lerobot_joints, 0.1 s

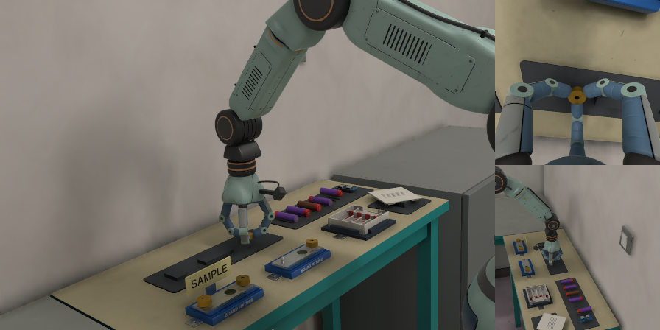R joints 23 47 84 5 41 -74, 518 -225 21, 1 0 -100, 68 74 1, 19, tips 0 -18 131, 15 9 131, -14 8 132. Torso joints 275. Base. Camera 53 842 485, 38 -89 -25, -93 -37 -8
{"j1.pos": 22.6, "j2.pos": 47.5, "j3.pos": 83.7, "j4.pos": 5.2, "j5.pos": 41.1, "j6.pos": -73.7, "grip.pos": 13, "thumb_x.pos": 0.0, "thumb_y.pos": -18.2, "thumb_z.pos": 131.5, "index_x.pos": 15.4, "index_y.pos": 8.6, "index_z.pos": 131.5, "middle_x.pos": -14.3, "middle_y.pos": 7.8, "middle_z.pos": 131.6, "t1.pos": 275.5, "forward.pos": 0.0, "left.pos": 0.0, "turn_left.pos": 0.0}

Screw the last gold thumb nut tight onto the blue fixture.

{"j1.pos": 21.8, "j2.pos": 42.3, "j3.pos": 89.7, "j4.pos": 4.7, "j5.pos": 40.4, "j6.pos": -87.2, "grip.pos": 3, "thumb_x.pos": 0.0, "thumb_y.pos": -15.8, "thumb_z.pos": 130.2, "index_x.pos": 10.1, "index_y.pos": 6.0, "index_z.pos": 128.3, "middle_x.pos": -8.8, "middle_y.pos": 5.3, "middle_z.pos": 128.3, "t1.pos": 275.6, "forward.pos": 0.0, "left.pos": 0.0, "turn_left.pos": 0.0}
